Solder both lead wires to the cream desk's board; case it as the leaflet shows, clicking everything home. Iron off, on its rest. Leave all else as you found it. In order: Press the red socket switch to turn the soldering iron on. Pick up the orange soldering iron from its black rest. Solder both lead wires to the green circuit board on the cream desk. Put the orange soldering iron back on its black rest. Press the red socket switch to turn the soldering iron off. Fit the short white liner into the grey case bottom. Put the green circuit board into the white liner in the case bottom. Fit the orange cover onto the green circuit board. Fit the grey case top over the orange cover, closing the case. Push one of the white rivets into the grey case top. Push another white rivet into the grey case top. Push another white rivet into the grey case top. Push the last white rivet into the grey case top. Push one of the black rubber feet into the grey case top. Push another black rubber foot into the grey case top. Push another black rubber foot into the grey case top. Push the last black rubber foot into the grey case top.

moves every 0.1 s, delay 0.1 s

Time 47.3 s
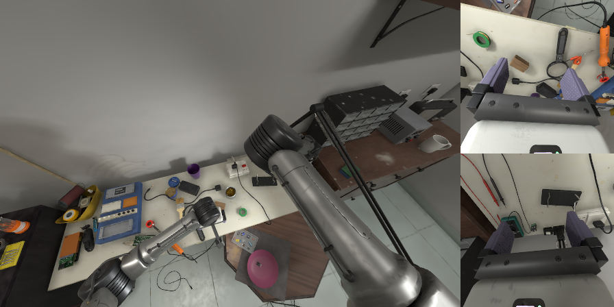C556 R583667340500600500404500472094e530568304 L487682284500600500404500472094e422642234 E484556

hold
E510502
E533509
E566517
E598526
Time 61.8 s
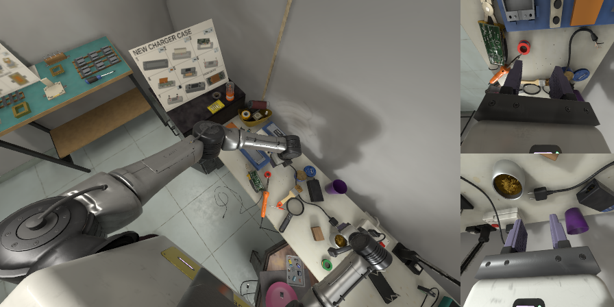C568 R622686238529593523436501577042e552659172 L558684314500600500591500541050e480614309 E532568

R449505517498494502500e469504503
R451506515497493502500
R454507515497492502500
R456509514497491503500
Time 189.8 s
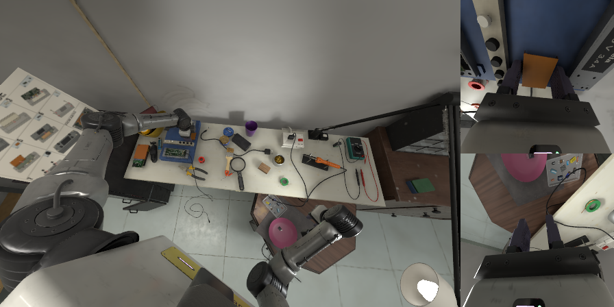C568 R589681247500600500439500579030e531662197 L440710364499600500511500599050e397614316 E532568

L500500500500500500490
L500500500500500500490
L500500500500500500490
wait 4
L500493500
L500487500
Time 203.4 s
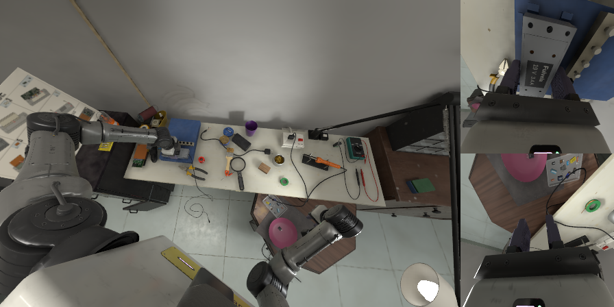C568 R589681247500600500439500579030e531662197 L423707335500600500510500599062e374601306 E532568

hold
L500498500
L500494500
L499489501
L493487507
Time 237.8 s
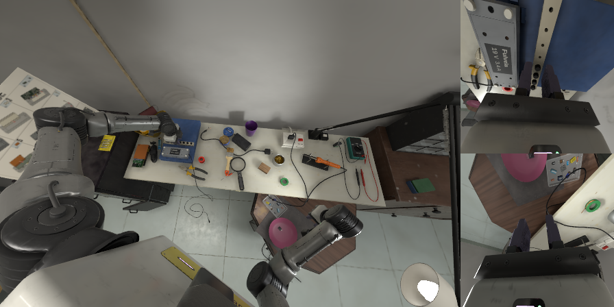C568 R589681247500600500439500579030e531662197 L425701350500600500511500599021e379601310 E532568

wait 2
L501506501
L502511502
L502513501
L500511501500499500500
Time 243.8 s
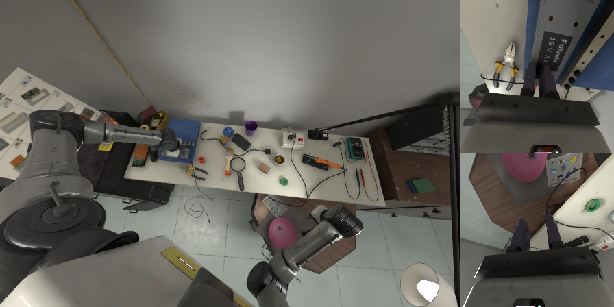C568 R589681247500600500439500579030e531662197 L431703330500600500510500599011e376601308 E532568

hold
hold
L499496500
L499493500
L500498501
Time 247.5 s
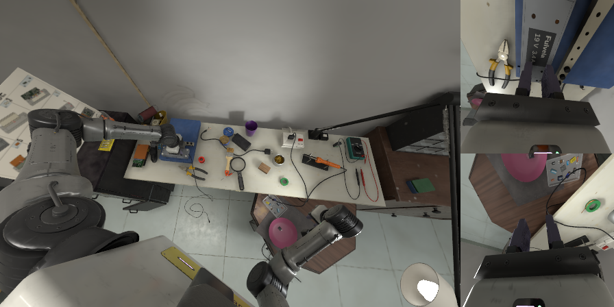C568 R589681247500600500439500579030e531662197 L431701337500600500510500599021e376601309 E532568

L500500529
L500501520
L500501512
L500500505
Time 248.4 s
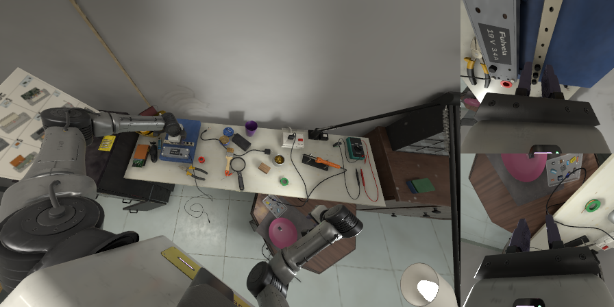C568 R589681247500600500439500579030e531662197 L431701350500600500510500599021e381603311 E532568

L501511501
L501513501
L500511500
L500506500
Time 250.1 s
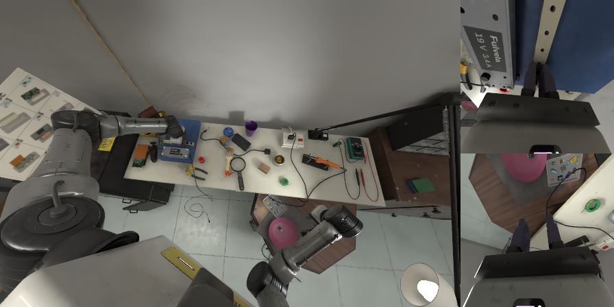C568 R589681247500600500439500579030e531662197 L431706350500600500511500599010e384606312 E532568

L500490500e497491502
L500485500
L501484497
L500489488
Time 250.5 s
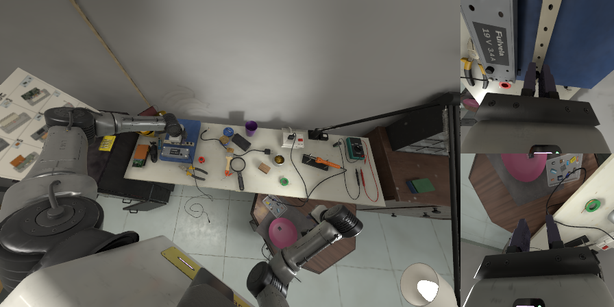C568 R589681247500600500439500579030e531662197 L431702350500600500511500599010e382603312 E532568

L501496480
L501500475
L501502475
L501503482
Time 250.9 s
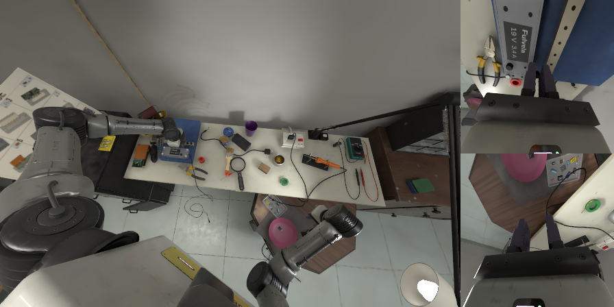C568 R589681247500600500439500579030e531662197 L432700341500600500511500599010e378601310 E532568

L500505490
L500503496
L500501499
hold
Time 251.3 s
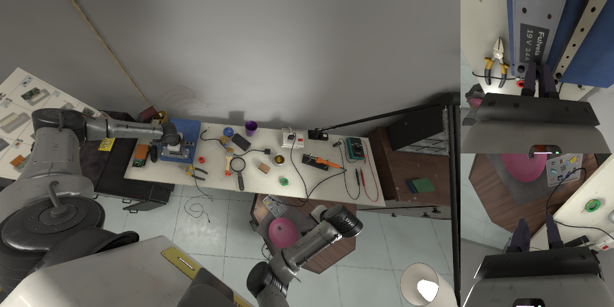C568 R589681247500600500439500579030e531662197 L432701337500600500511500599010e377601309 E532568

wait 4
L500502500
L499504500
L499504500
L500504500
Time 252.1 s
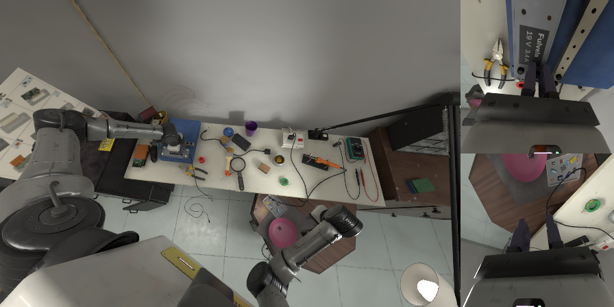C568 R589681247500600500439500579030e531662197 L431702337500600500511500599010e378601309 E532568

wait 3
L500502500
L500504500
L500507500
L500509500
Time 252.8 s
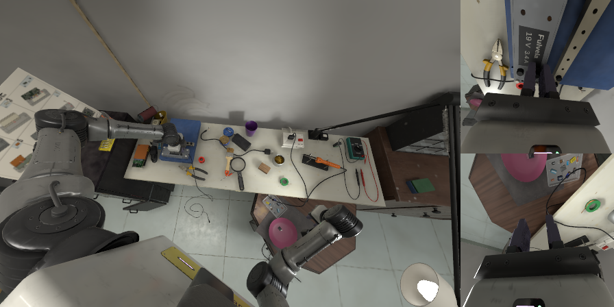C568 R589681247500600500439500579030e531662197 L432703337500600500511500599011e378602309 E532568

L500509500
hold
hold
hold
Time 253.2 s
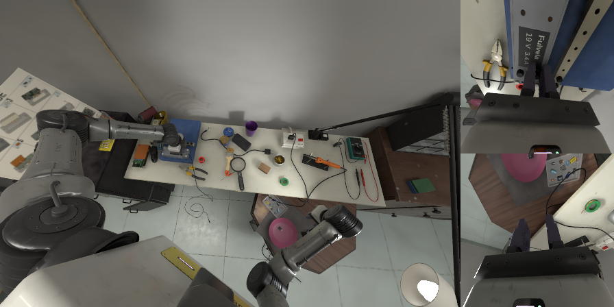C568 R589681247500600500439500579030e531662197 L432704337500600500511500599011e378602309 E532568

hold
L500504500
L500501500
L500499500
L500497500
hold
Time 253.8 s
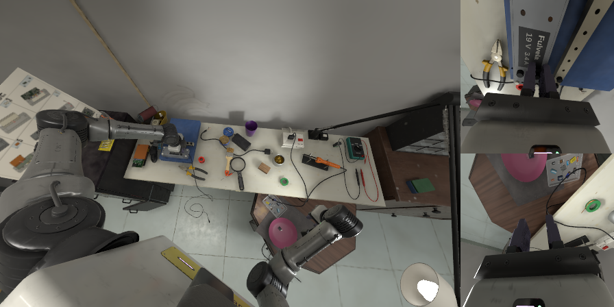C568 R589681247500600500439500579030e531662197 L432704337500600500511500599011e378602309 E532568

hold
L500501500
L500503500
hold
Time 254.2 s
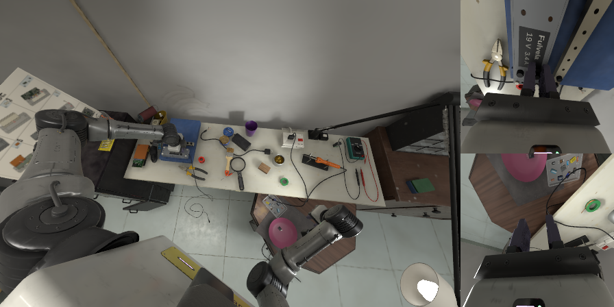C568 R589681247500600500439500579030e531662197 L432703337500600500511500599011e378602309 E532568

hold
hold
L499496500
L499493500
L500498501
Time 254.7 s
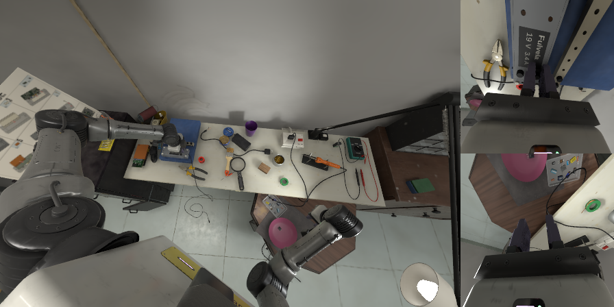C568 R589681247500600500439500579030e531662197 L431703337500600500511500599011e378602309 E532568

L500506501
L500510500
L500512500
L500501500
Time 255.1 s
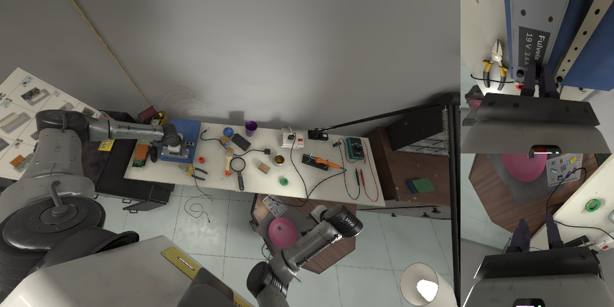C568 R589681247500600500439500579030e531662197 L431704337500600500511500599011e378602309 E532568

L500501500
hold
hold
hold
hold
L500501500500500500510
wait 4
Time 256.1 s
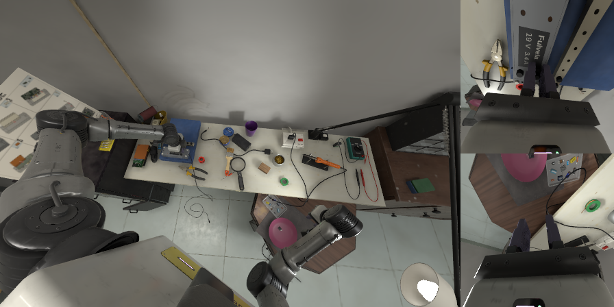C568 R589681247500600500439500579030e531662197 L431704337500600500511500599013e378602309 E532568

hold
hold
L500499500
L500498499
hold
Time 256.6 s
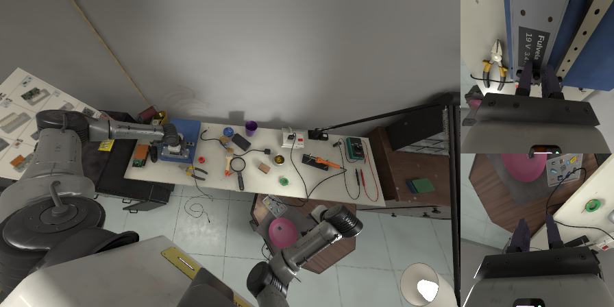C568 R589681247500600500439500579030e531662197 L431704337500600500511500599021e378602309 E532568

hold
hold
L500500500500500500479
hold
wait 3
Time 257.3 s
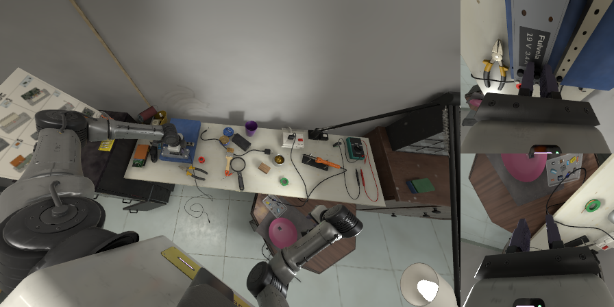C568 R589681247500600500439500579030e531662197 L431703337500600500511500599012e378602309 E532568

hold
L500501500
L500503500
L500505500
L500507500
L500509500
hold
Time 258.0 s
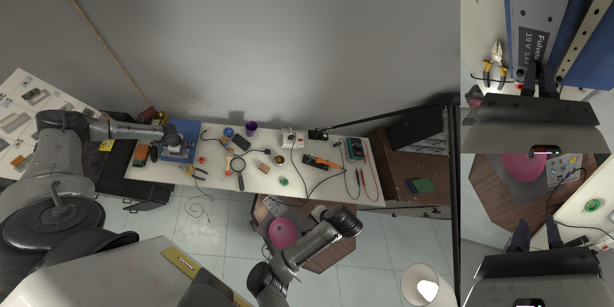C568 R589681247500600500439500579030e531662197 L432704337500600500511500599011e378603309 E532568

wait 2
L500505500
L500502500
L500499500
L500497500
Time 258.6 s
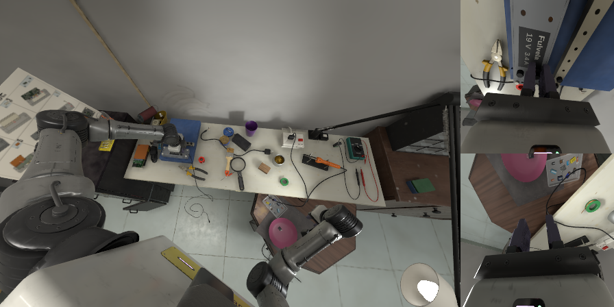C568 R589681247500600500439500579030e531662197 L432704337500600500511500599011e378603309 E532568

L500497500
hold
L500501500
L500503500
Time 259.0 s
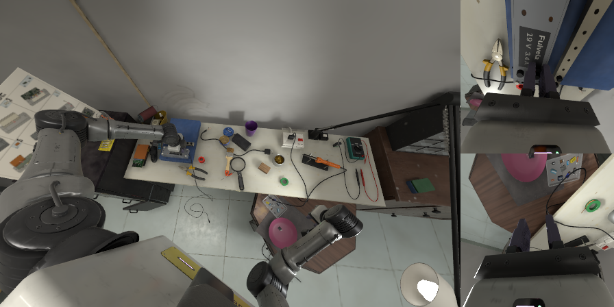C568 R589681247500600500439500579030e531662197 L431703337500600500511500599011e378602309 E532568

hold
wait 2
L500501500500500500510
hold
hold
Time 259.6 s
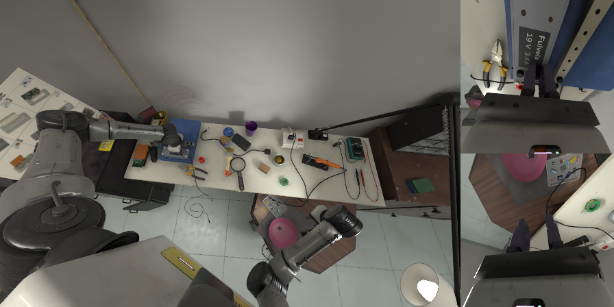C568 R589681247500600500439500579030e531662197 L432704337500600500511500599011e378603309 E532568

hold
hold
hold
L500498500
L500493501
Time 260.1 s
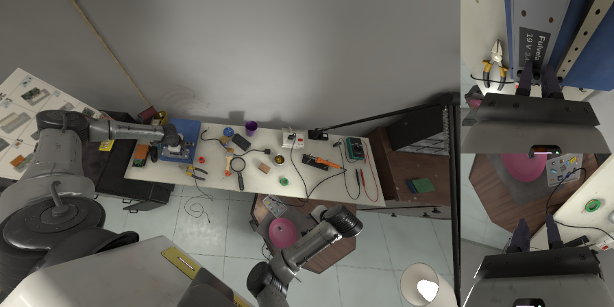C568 R589681247500600500439500579030e531662197 L432704337500600500511500599021e378603309 E532568

L505491505
L512494511
L520498517
L527500522
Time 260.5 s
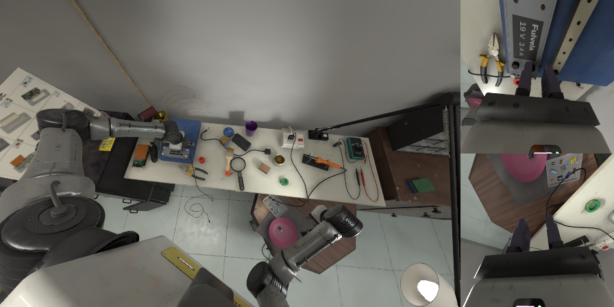C568 R589681247500600500439500579030e531662197 L435701340500600500510500599021e379602310 E532568

L526500522
L519500516
L510500509
hold
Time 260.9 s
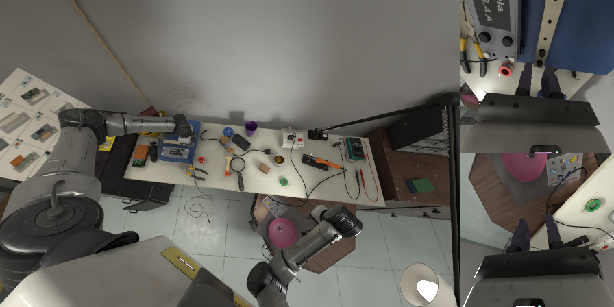C568 R589681247500600500439500579030e530662197 L444701348500600500511500599021e387607314 E532568

hold
hold
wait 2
L500506500500501500500
L501511500
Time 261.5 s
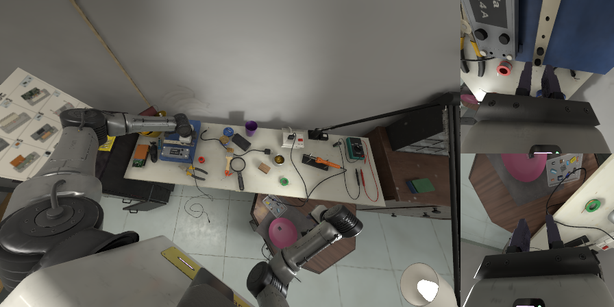C568 R589681247500600500439500579030e531662197 L445701349500600500511500599021e388607314 E532568

L501513499
L501511500
L500507500
hold
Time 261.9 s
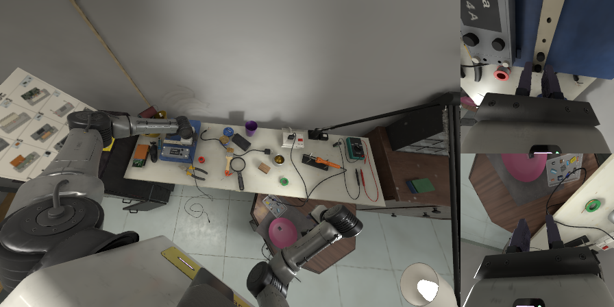C568 R589681247500600500439500579030e531662197 L445706349500600500511500599021e390610314 E532568

hold
L500500500500500500479
hold
hold
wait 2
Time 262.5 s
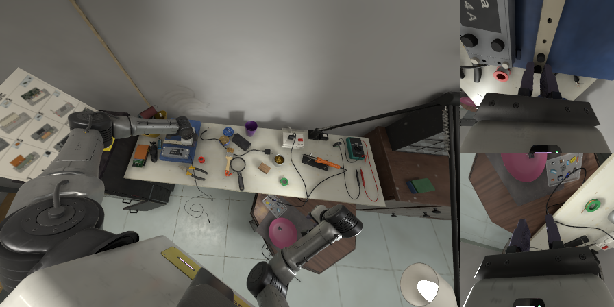C568 R589681247500600500439500579030e531662197 L445707349500600500511500599012e391611314 E532568

hold
hold
hold
L500494500
L500489500
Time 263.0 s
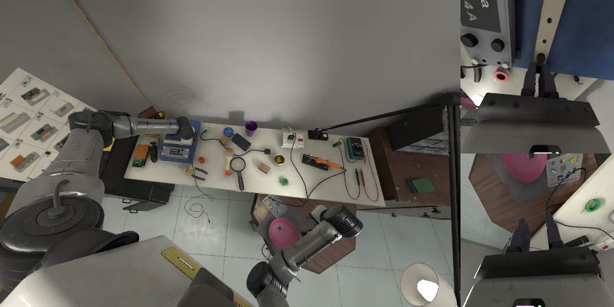C568 R589681247500600500439500579030e531662197 L445706349500600500511500599010e391611314 E532568

L498485500
L496484498
L488489494
L478496489
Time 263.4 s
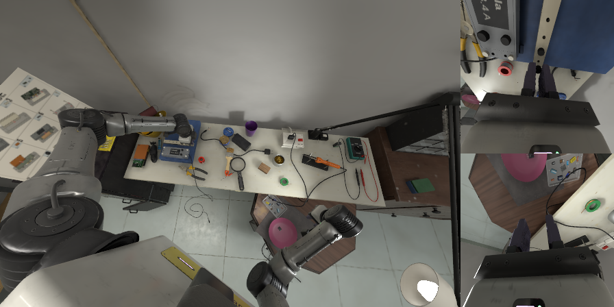C568 R589681247500600500439500579030e531662197 L444700348500600500511500599010e387607314 E532568

L468500483
L462501479
L459501478
L459500479
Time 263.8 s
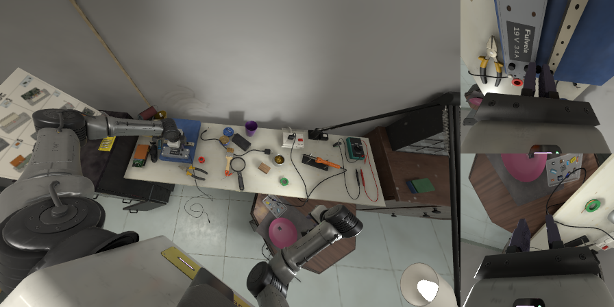C568 R589681247500600500439500579030e531662197 L430700340500600500511500599010e378601309 E532568

L465500482
L473501485
L483503490
L490505495
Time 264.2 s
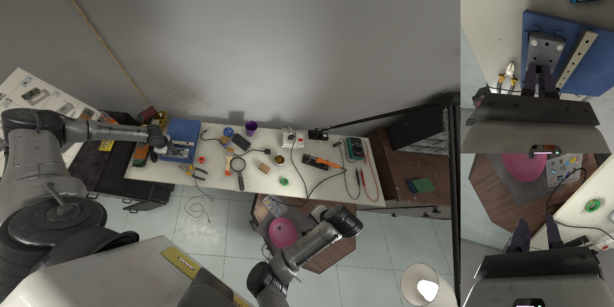C568 R589681247500600500439500579030e531662197 L416700333500600500511500599010e369594304 E532568

L495504498
hold
hold
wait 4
L501502500
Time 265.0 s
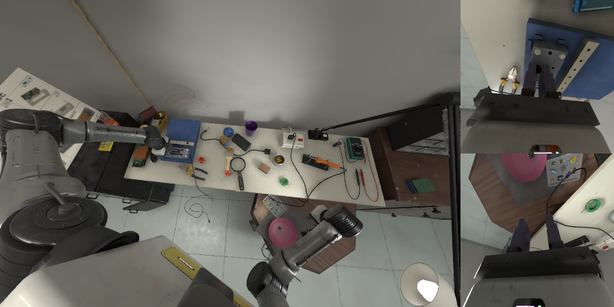C568 R589681247500600500439500579030e531662197 L414701332500600500511500599010e368594303 E532568

L501504500
L500504500
L500504500
hold
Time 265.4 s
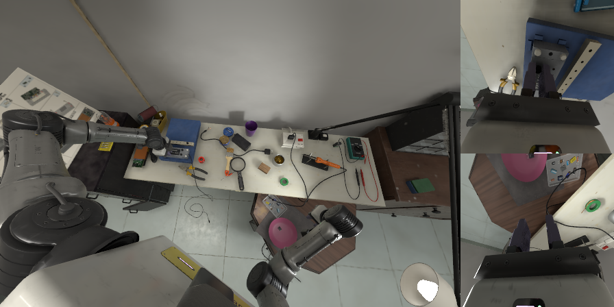C568 R589681247500600500439500579030e531662197 L414703332500600500511500599010e368595303 E532568

hold
L500501500
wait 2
L500502500
L500504500
L500506500e504501504
L500509500e505504504
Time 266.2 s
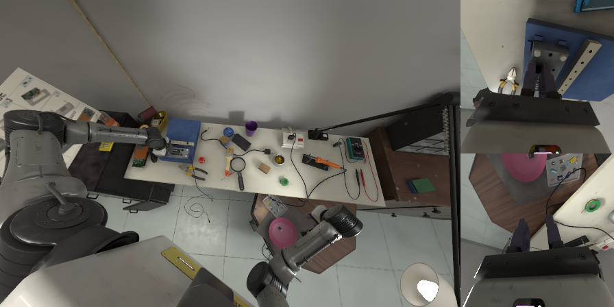C568 R589681247500600500439500579030e531662197 L414703332500600500511500599011e369595303 E532568

hold
hold
L500507500
hold
hold
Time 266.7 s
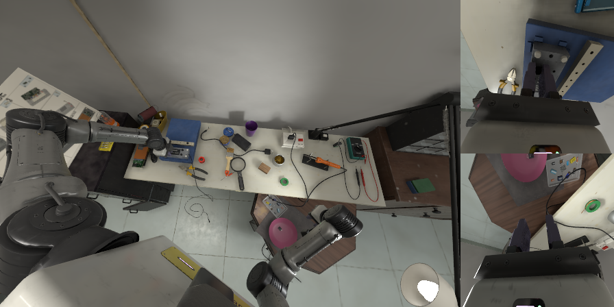C568 R589681247500600500439500579030e531662197 L414704332500600500511500599011e370595304 E532568

L500504500
L500501500
L500499500
L500497500
hold
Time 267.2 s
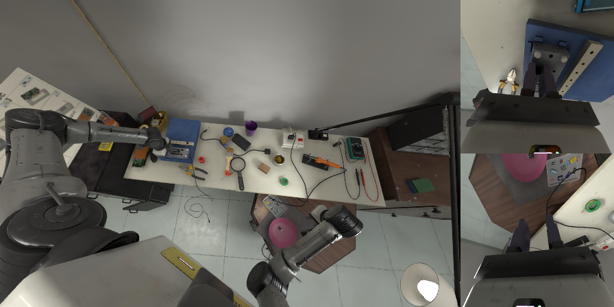C568 R589681247500600500439500579030e531662197 L414704332500600500511500599011e369595304 E532568

hold
L500501501
L500503501
hold
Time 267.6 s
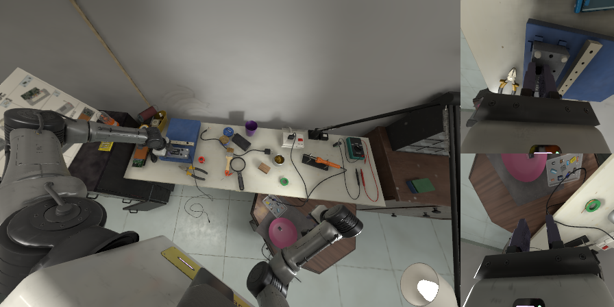C568 R589681247500600500439500579030e531662198 L414703332500600500511500599011e369595304 E532568

hold
hold
L500501500500500500510
hold
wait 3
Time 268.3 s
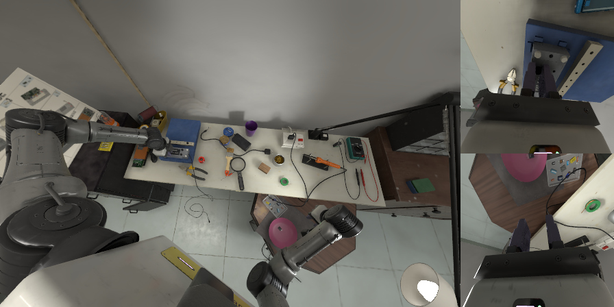C568 R589681247500600500439500579030e531662197 L414704332500600500511500599013e369595304 E532568

L501501501
L501498501
L501494501
L503492502
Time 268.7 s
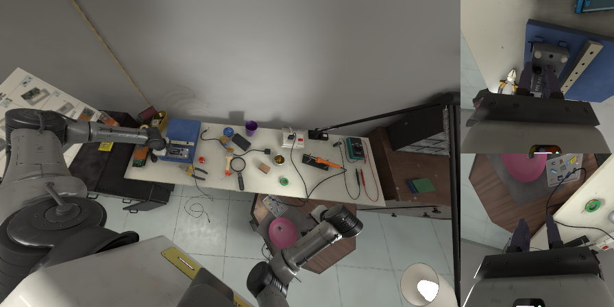C568 R589681247500600500439500579030e531662197 L414703332500600500511500599021e369595304 E532568

L508494505
L516497511
L525499517
L531500521
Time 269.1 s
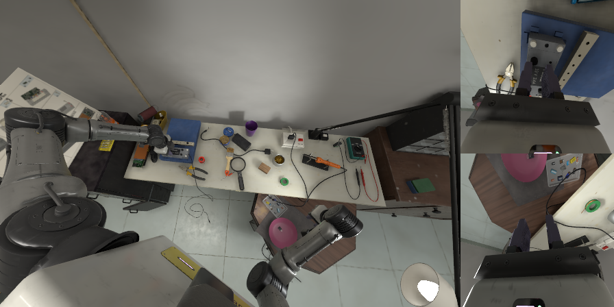C568 R589681247500600500439500579030e531662197 L418701335500600500511500599021e370595305 E532568

L533500521
L532500521
L530500520
L525500517
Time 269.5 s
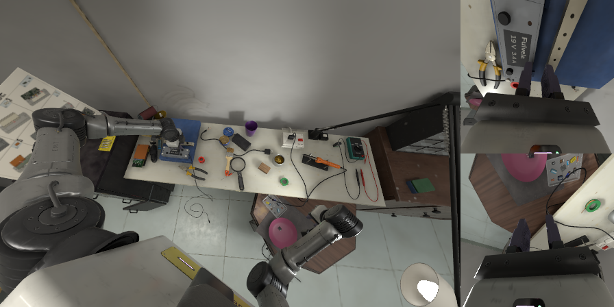C568 R589681247500600500439500579030e531662197 L431701344500600500511500599021e379602310 E532568

L516501511
L508500506
L503500502
hold
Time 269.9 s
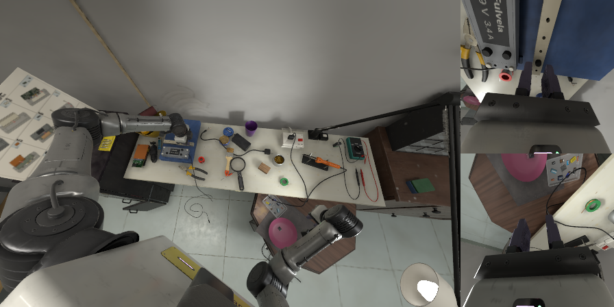C568 R589681247500600500439500579030e531662197 L439701349500600500511500599021e385605313 E532568

hold
hold
hold
L500506500
L501511500
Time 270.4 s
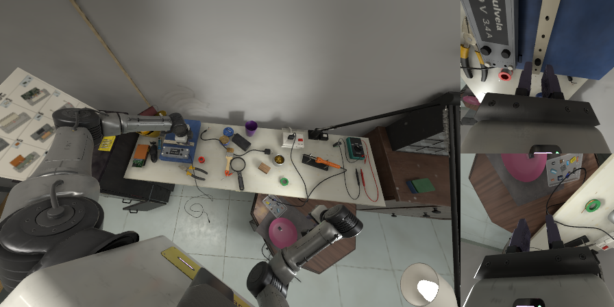C568 R589681247500600500439500579030e531662197 L439701349500600500511500599021e385606313 E532568

L502513500
L501511500501499500500
L500506500
hold
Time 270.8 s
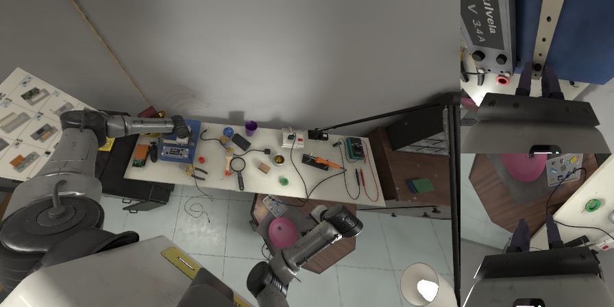C568 R589681247500600500439500579030e531662197 L440706349500600500511500599021e387609313 E532568

hold
L500500500500500500479
hold
hold
hold
